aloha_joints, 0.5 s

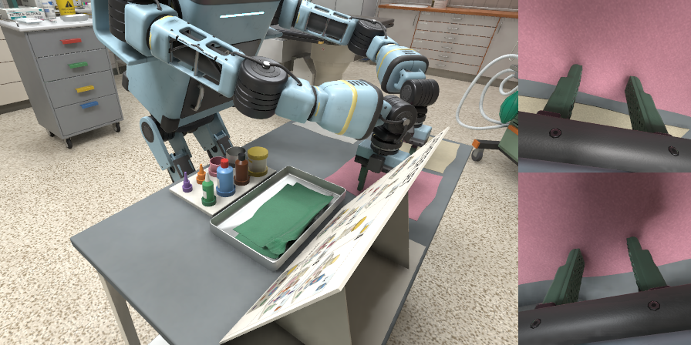R joints 96 -5 -85 44 72 -81 -40, 586 18 15, -1 -1 -100, 100 -1 -1, 47. L joints 102 29 -95 71 81 -75 -47, 591 210 19, 0 1 -100, -100 1 0, 47. Torso joints 411. Base. Camera 745 -672 472, -51 67 -54, 78 62 3
[1.773, 0.514, -1.659, 1.242, 1.419, -1.304, -0.821, 0.43, 1.683, -0.092, -1.488, 0.763, 1.255, -1.417, -0.693, 0.43, 0.411, 0.000, 0.000, 0.000]

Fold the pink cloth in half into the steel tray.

[1.761, 0.508, -1.660, 1.228, 1.413, -1.293, -0.827, 0.40, 1.673, -0.105, -1.490, 0.732, 1.251, -1.403, -0.709, 0.43, 0.411, 0.000, 0.000, 0.000]
